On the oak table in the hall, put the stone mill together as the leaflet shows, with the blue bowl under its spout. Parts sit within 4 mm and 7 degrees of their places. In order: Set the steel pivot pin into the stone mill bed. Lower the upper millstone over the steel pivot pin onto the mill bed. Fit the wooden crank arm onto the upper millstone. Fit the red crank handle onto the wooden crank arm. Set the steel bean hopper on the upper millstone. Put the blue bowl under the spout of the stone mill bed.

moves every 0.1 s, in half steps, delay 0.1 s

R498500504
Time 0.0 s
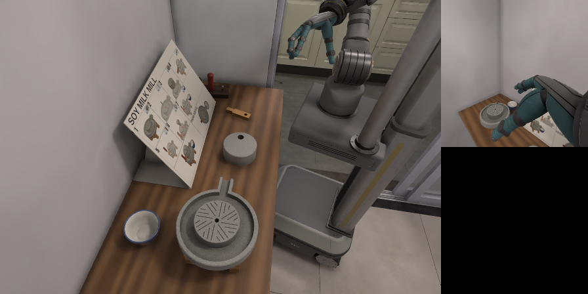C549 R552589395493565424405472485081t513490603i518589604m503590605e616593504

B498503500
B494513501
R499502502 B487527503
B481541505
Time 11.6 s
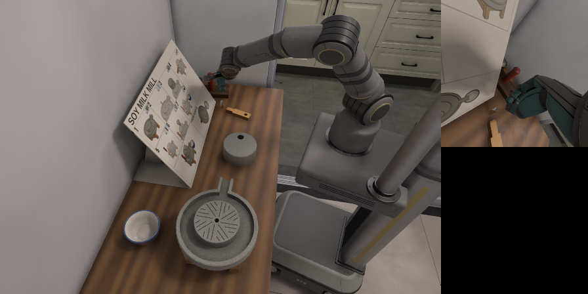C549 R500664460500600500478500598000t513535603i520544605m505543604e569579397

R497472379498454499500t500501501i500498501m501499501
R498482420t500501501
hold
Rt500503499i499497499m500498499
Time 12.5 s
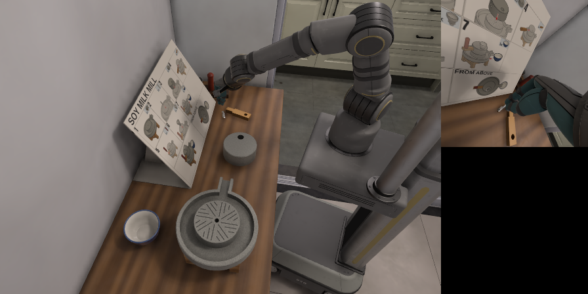C549 R500660442500600500456500590000t512535605i520541605m505542605e578575396

Rt499473502i498533502m499489475
Rt499466501i496540500m499493465
Rt500464497i494532498m500502468
Rt501475496m501504483
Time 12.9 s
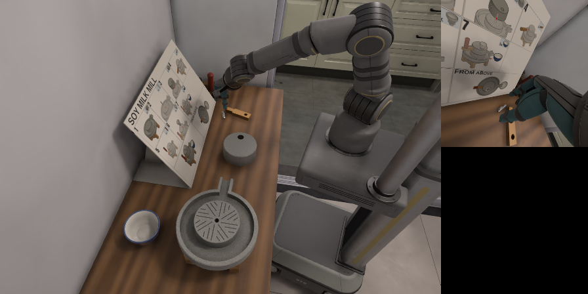C549 R500660442500600500456500590039t512503607i517576608m504532570e578575396

Ri496513496m501503494
Rm501502497
hold
Rt500501501i499496501
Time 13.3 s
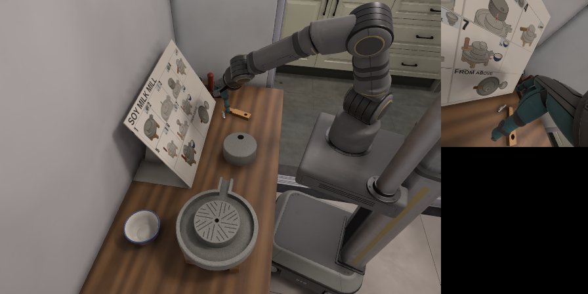C549 R500660442500600500456500590060t513490603i513588604m505536563e578575396

R500504504500492500500t500507501i500489497
R500510509500482500500t500510498i500484490
R502516514501470498500t500512494i500487487
R503520517501460498500i500490490
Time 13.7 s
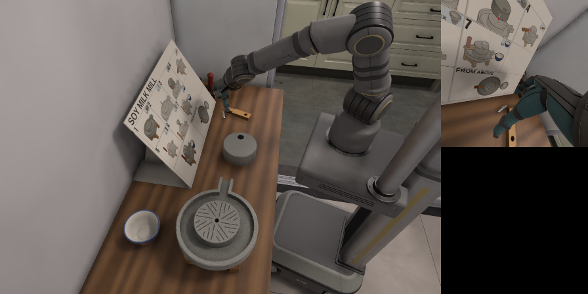C549 R500661443500600500451500587047t512496603i513573599m505537562e578575397

R503524520501454498500i501490495
R502526521501452498500t497499492i501490498
R504528522501450498500i501494499
R504528522503450499500t499499488i501495500
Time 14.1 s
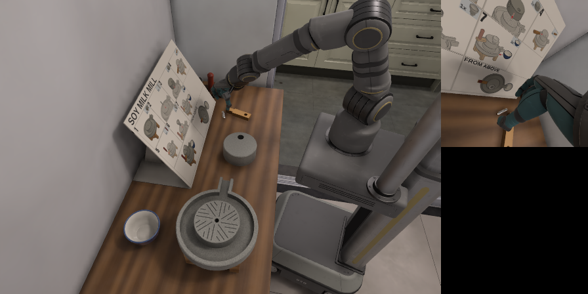C549 R500665446502600501430501571029t514507599i514561591m505537562e578573402

R504526522502450501500t500506492i501496500
R503526524502450501500t500510495
R503526524502450501500t501510497i500498500
R503526524503450499500
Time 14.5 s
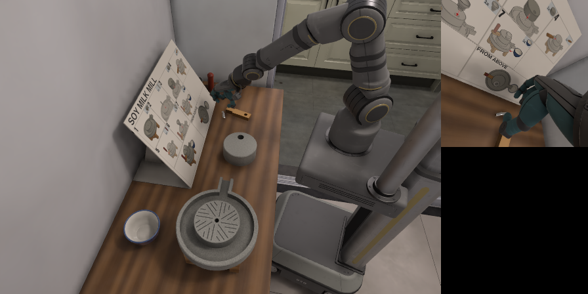C549 R501670449502600502414501550019t513515591i515557591m505537562e579573412

R503526524503450499500t500503499
R502526521503448499500t500502500
R501524521502448501500t500503500
R501524521502448501500t500500499i500499500
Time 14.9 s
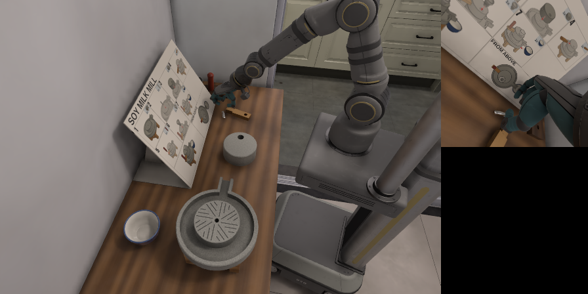C549 R501674452503600504404501529016t514519591i514557591m505537562e580574422

R501522521501450503500t500502499i500497499m500500499
R500522518501452503500t500501500i499500500m500500501
R499520515501460503500t500502500i500498499m500500499
R500516509501468503500i500501501m500500501
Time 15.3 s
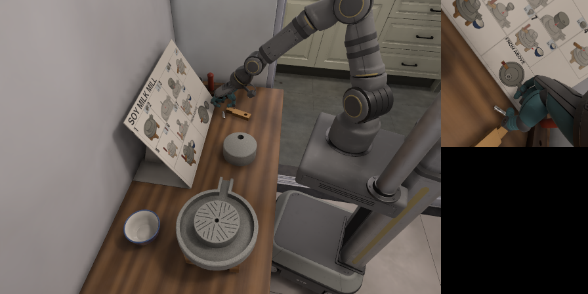C549 R502678455501600506400501503013t514521590i514556591m505536562e584579439

R501512507499478502500
R501506503
Ri500501500
hold
